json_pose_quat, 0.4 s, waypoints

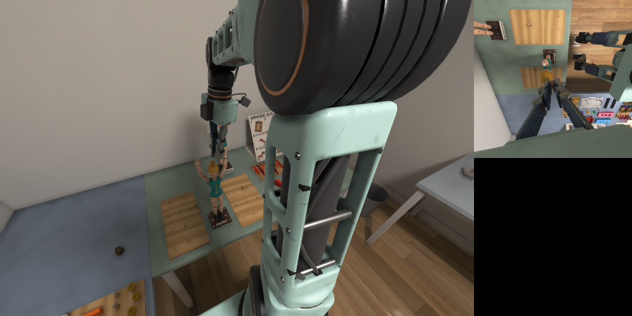R 436 -27 408, -2 13 -99, -96 -27 -2, 11. Base. Camera -3 100 766, 70 -32 -64, -41 -91 0
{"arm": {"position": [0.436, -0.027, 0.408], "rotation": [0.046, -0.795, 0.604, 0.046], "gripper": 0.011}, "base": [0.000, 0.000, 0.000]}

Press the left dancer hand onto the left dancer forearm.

{"arm": {"position": [0.459, -0.069, 0.423], "rotation": [0.052, -0.711, 0.699, 0.058], "gripper": 0.000}}
